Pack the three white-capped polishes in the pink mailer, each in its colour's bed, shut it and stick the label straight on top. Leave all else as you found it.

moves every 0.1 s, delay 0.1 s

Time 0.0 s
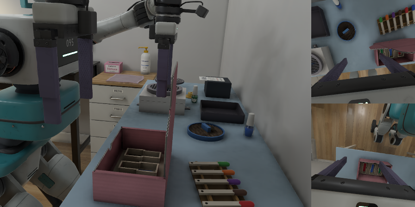C518 R463542366500600500513500599128e402490326 L507547428500600500487500401128e492498500

hold
R500498500 L500498500
R500492500e500492500 L500492500e500492500
R500484500e500484500 L500484500e500484500
R500478500e500479500 L500478500e500479500
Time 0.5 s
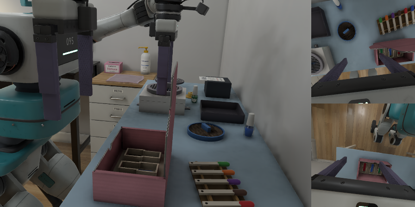C518 R463539366500600500513500599128e402488326 L507544428500600500487500401128e492497499

R500475500e500477501 L500475500e499477499
R500475500e500477501 L500475500e499477499
R500479500e500479500 L500479500e500479500
R500480500e500479500 L500480500e500480500
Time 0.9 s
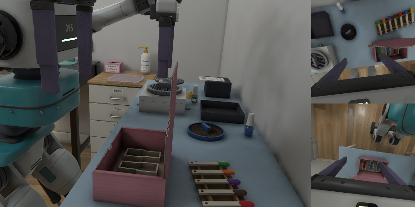C518 R463528366500600500513500599128e402479326 L507534428500600500487500401128e491487499

R500481500e500480500 L500481500e500480500
R500481500e500481500 L500481500e500481500
R500481500e500481500 L500481500e500481500
R500481500e500481500 L500481500e500481500
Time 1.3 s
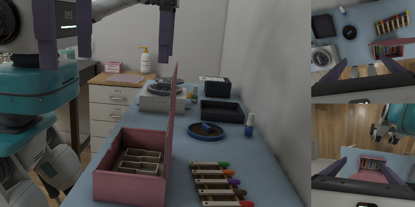C518 R463520366500600500513500599128e402470326 L507525428500600500487500401128e491478499

R500485500e500483499 L500484500e501482501
R500491500e500488498 L500491500e502487501
hold
hold
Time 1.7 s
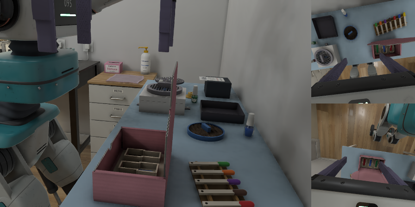C518 R463514366500600500513500599128e402462326 L507520428500600500487500401128e492471500

hold
hold
hold
R500500500
hold
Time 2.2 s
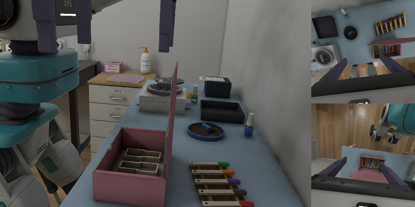C518 R463514366500600500513500599128e402462326 L507520428500600500488500401128e492471500

R499500499501501500500
R498501497e495504498
R498502496502501499500e493505498
R498502496502502499500e492507497
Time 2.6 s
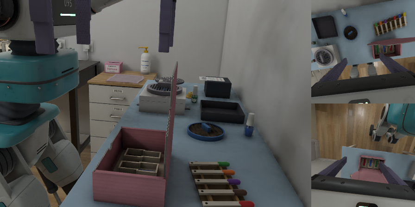C518 R463515365500600501514499599128e401463325 L507520428500600500487500401128e492471500

R497502496503502499500e492509497
R497503496503502499500e491511496
R497504496504502498500e490514495
R497506497504502498500e491515495
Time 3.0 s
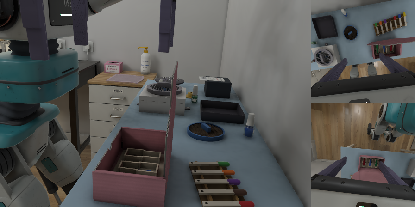C518 R462516363502600506517494598128e397467324 L507520428500600500487500401128e492471500

R498507498505502499500e492516495
R498507499506501499500e494518495
R499507501506500498500e495520495
R499509503506499498500e497521495
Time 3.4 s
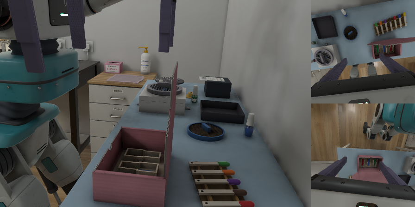C518 R461519363505599515518484597128e394475321 L507520428500600500487500401128e492471500

R500509506506498498500e500523495
R502509508506497498500e502523495
R503510511506496499500e506523495
R504509514506495499500e511522495
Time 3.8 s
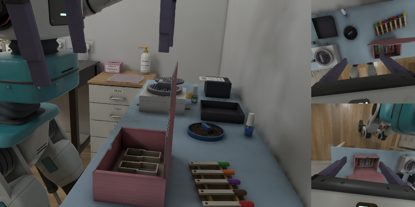C518 R461523366508597525514475596128e394486319 L507520428500600500487500401128e492471500

R505508516505493499500e514521496
R506507518505492498500e517519497
R506507520504491498500e520520497
R507505521502490498500e524514499 Le500498500
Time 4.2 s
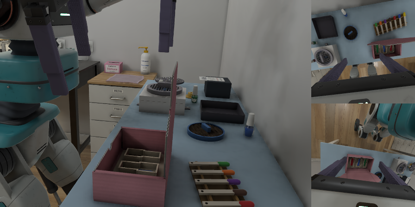C518 R464526373506594533503467594128e400495317 L507520428500600500487500401128e492471500

R507504522501489498500e526508499
R507503524500487498500e530506500
R506502522498487499500e531500501
R504502520497487498500e528495502
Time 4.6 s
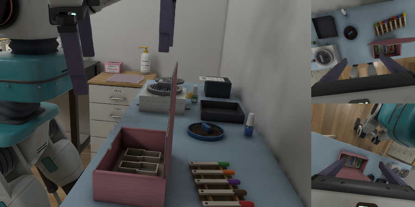C518 R467528384502594534484467593128e415500318 L507520428500600500487500401128e492470500

R503501519495488498500e527492504 Le499501500
R503501516494488498500e527489505 Le499499500
R503501514493488498500e525484507
R502501511491489498500e523481507
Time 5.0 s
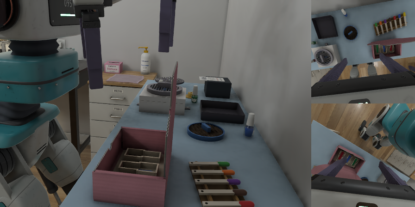C518 R468529390499596526467475591128e424497319 L507520428500600500488500401128e492470500

R502500507490491498500e522479509
R501500504490491498500e518479509
R501500502489492498500e515476509
R501500499489493498500e512475510
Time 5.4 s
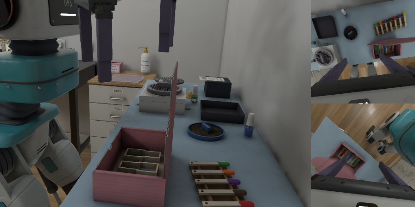C518 R468529393499599511453490588128e434488323 L507520428500600500487500401128e492470500

R502499497489494498500e509474510
R502498495489496498500e507475510
R502498494489497498500e505476510
R501498493490497498500e503478510
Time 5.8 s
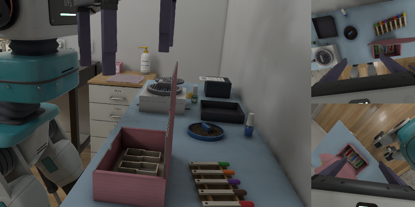C518 R469529392502600493447507584128e438476328 L507520428500600500487500401128e492470500

R501497492491498499500e501480509
R501497491492498499500e500482508
R502497492492499499500e499483506
R501497493493499498500e499486507
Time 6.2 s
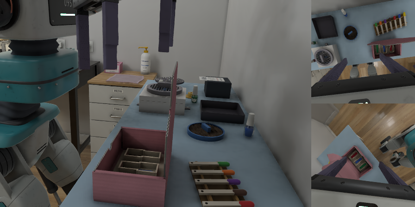C518 R470527388505598480444519581128e439467332 L507520428500600500487500401128e492470500

R501497495495499499500e499490505
R501498495496500499500e499492504
R500498497e499494503
R500499499499500500500
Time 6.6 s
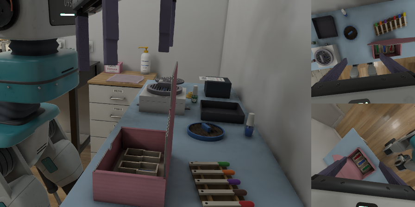C518 R470526386507596472444527579128e438462334 L507520428500600500487500401128e492470500

hold
hold
hold
R503500508500501499460 L502504507500500499460
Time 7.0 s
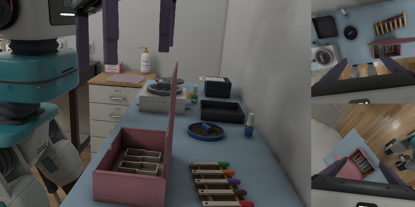C518 R470526386507596472444527578128e438462334 L507520428500600500487500401128e492470500

R508500519500502497460 L505508517500499498460
R514500534501504494460 L510513529500498496460
R520501544502505492500e526481534 L513517539501497495500
R527503549503506489460e527481540 L515521547501497493460
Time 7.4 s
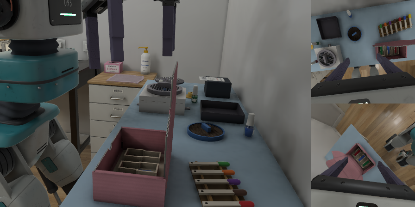C518 R475526396512595472450530581107e445458341 L510524437505600500489501401096e493471508

R533506549504508487460e527486541 L516523551501496491462
R539510546505509486462e527493539 L517523552501496490500
R545514541506509486500e525499535 L517523552501496490500
R550518535507509485500e522504530 L517523552501495489500
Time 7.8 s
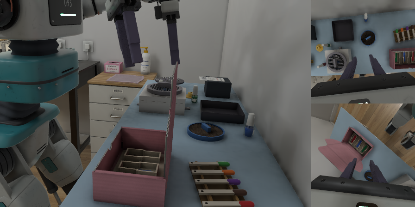C518 R490530417526593475466533588050e457452359 L517534460519598502496503400050e493476530

R553520530508509485500e520509525 L517523552501495489500
R554521525509509484500 L517523552500495489500
R555522521509509484500 L518523552500495489500
R556523519509508485500 L517523552500495489500
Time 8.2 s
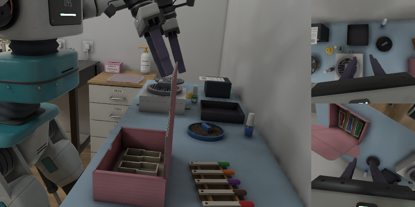C518 R515540431545587481488527596050e468457374 L526546486537593505505503400050e484484556

R557523517509508485500 L517522552500496489500
R557523515510508485500 L517522552500496490500
R556524513510507486500 L516522551500496491500
R556524512509506488500 L514520546500497492500
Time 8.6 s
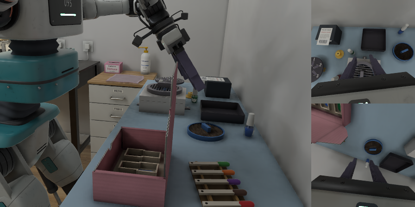C518 R537549438558580486503515599050e474465381 L532554506549587507511502401050e474490570

R554523511508505489500 L512517539500498493500
R547520510507504491500 L509512528500499496500
R537517507505502493500 L505507517500499498500
R525511504504501495500 L502503508
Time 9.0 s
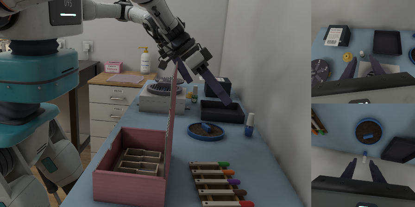C518 R558559444568573490511503599050e480478388 L536561521556582508513500401050e462496580

R515506501502501497500
R508502499 L500500500
hold
hold
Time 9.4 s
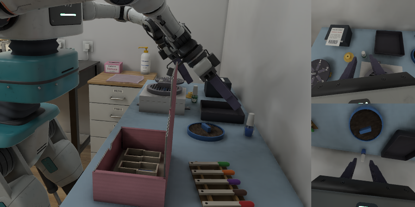C518 R564561445570571491513500599050e482483391 L537562523557582508514500401050e460496581

hold
hold
R505505499 L507508500
R510510498 L514516500
R515515498 L517522501
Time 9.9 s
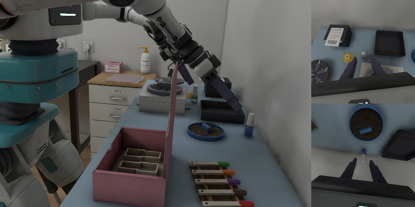C518 R565562444570571491513500599050e482484391 L539564523557582508514500401050e461497581

R518517498 L516522502
R518518497 L513519502
R517516497 L509514501500500499466
R513513498 L505507500
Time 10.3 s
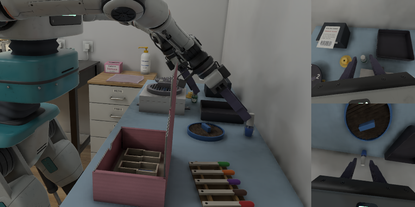C518 R573570443570571491513501599050e483491395 L545573523556582508514500401050e465499578

R509509498
R505505500
hold
R500500500
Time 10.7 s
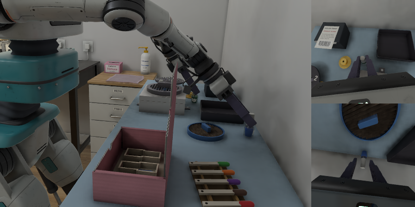C518 R576573443570571491513500599050e483496397 L546574523557582508514500401020e466500578

R500499499500500500466
hold
R500500500
hold
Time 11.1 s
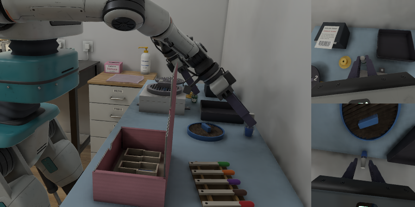C518 R576573443570571491513501599033e483495397 L546574523557582508514500401020e466500578

hold
hold
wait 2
R500491501 L500490500
R500480501 L500478500
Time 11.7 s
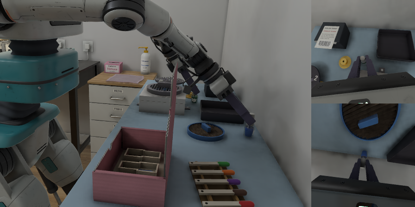C518 R576573443570571491513501599019e483496397 L546573523557582508514500401020e466500578

R500467500 L500466500
R497461499502501500500 L499460498500500501500
R482465499508508501500 L496462483499500506500e511481491
R465473498515515502500e494471479 L492468466498500512500
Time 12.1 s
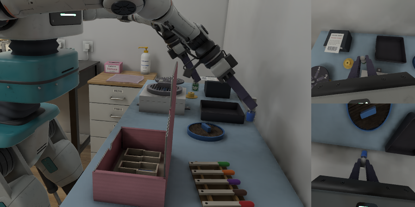C518 R575559442570571491515498599019e482488395 L545559522556583508514500401020e464496579

R455481496519520502500 L490476454498500516500
R452486495521523503500 L488484448498500518500
R453490495521525503500 L487487446498500519500
R455492494521526503500 L486489446497500519500
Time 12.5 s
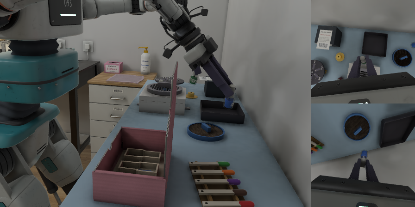C518 R555550441565576492544471585019e479477384 L541549502533594505514500401020e478488566

R457493493521526504500 L487489447497500518500
R458495493521526504500 L488488451498500515500e521490455
R460496492520527504500 L491490463499500510500
R461496491519528504500 L494492476499500505500
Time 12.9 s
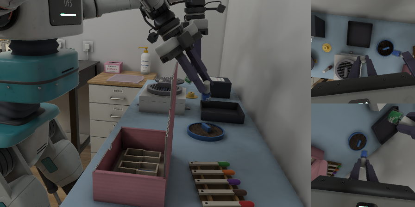C518 R536548438558581493573453550019e476474374 L536544480509600502514501401020e491484545

R462496490518528504500 L497496488499500502500
R462497489518528504500
R463498488517528504500
R464499487516528504500e491499483
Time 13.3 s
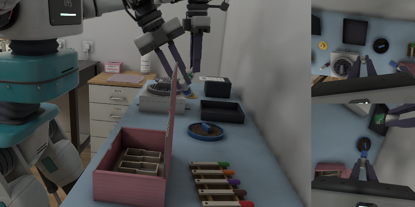C518 R520545433550586494586450502019e473474365 L534542475505600501514500401020e493483539

R465499485516529504500
R465499483515529504500
R466501481514529504500
R468502478514530504500
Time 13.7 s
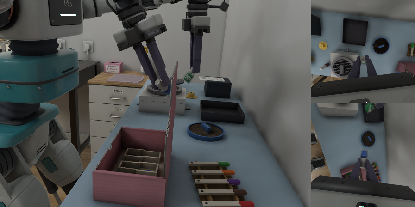C518 R504545426543590495579460454019e469475356 L534542475505600501514500401020e493483539

R470503475514530504500
R472504471513530505500
R477506466512531505500 L500500500
R482508462511531505500e467510467
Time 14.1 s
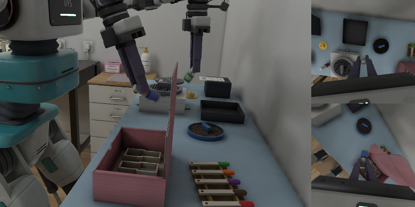C518 R492546414535594496551478417019e461478344 L534542475506600501514500401020e493483539

R489510458510530505500e462512467
R496511455509530504500e460515470
R502512456508527504500
R507511461506523504500
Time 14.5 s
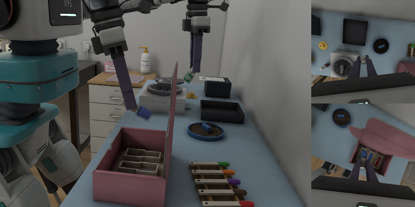C518 R488552393525597497504496400019e440486326 L534542475506600501514500401020e493483539

R508508472503516502500
R506505483501509501500
R503502492
R501501497500501500500
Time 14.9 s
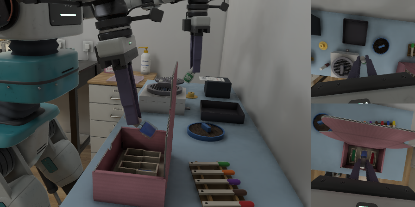C518 R491554384522598497488500401019e435489323 L535542475506600501514500401020e493483539

R500500500
hold
hold
hold
R500508500
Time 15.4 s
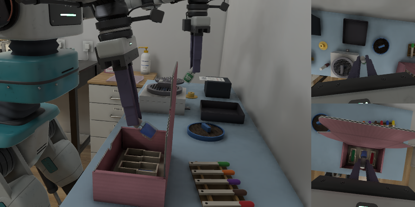C518 R491554384522597497488500401019e435489323 L535542475506600501514500401020e493483539

R500519500
R499530500
R499536500
R499534500e502510500
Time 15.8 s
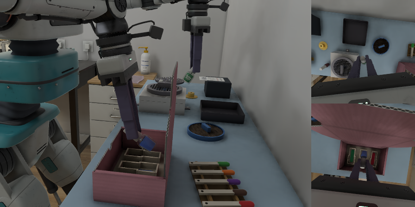C518 R491564384522598497488499401019e435492323 L535542475506600501514500401020e493483539

R500528500e503507501
R500521500
R500516500
R500513500
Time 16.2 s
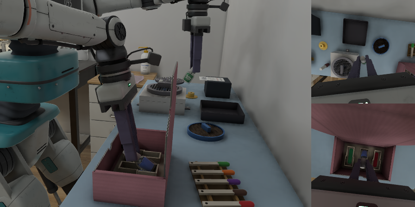C518 R490576384522597497488500401019e436496324 L535542475506600501514500401020e493483539

R500512500500500500512
R501508500
R500503500
hold
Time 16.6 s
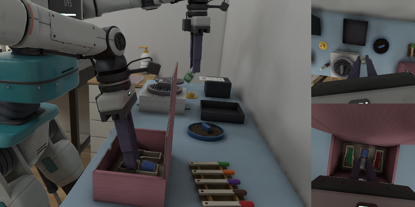C518 R491580384522597497488500401031e437498324 L535542475506600501514500401020e493483539

hold
hold
R500490500
R500479500500500500518
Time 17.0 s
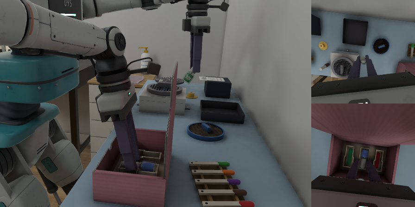C518 R491578384522597497488500401031e437497324 L535542475505600501514500401020e493483539

R500468500
R500460501500499500500
R500452504502495499500e491481498
R501447508503492498500
